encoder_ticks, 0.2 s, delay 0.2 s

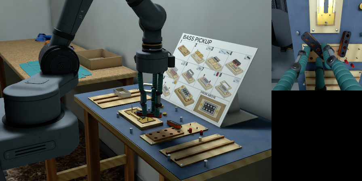R joints -47 57 16 125 -13 46 26, 449 63 83, 0 -1 -100, 73 68 -1, 32. Torso joints 731. Base. Camera -104 -839 493, 46 83 -31, 88 -48 -1
1512,2697,2228,3467,1904,2572,2339,32,731,0,0,2048

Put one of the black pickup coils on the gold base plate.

1391,2679,2267,3398,1906,2605,2811,29,731,0,0,2048
